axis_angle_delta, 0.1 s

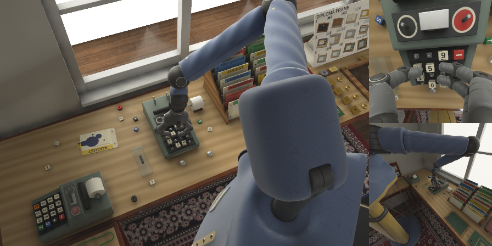R 482 -474 80, 5 5 -100, -74 -67 -7, 35, tips 0 -30 159, 15 27 161, -15 27 160. Base. Camera 140 209 1357, 21 -50 -84, -90 -44 3

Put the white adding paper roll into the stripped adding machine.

position: 0.0 0.0 0.3; gripper: 3.5; thumb: 0.0 0.1 -0.1; index: 0.0 0.1 0.0; middle: 0.0 0.0 0.0
base: 0.0 0.0 0.0
